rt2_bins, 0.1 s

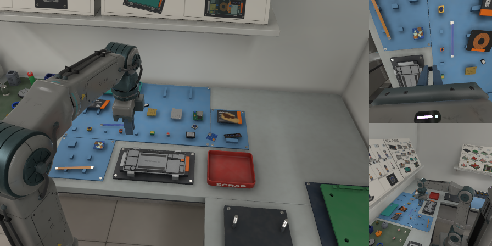R 393 -149 60, 0 0 -100, 99 -17 0, 10. Base. Camera -253 -221 666, 73 -9 -67, -10 -99 3

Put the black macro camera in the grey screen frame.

0 119 114 128 128 128 128 237 128 128 128
